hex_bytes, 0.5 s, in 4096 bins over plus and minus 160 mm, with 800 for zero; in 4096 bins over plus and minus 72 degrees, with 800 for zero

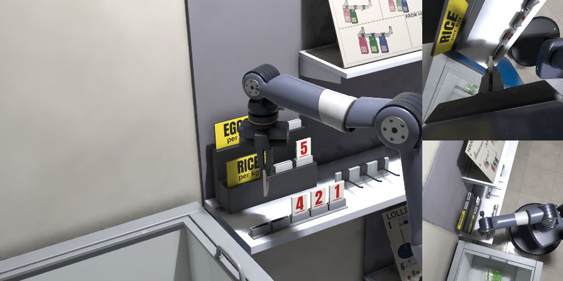R 79 748 1399, 0 100 0, 97 0 -23, 5. Base. Camera 914, -3 43 90, 100 7 0

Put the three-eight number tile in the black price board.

A989977CB80A80127AFFF800800800
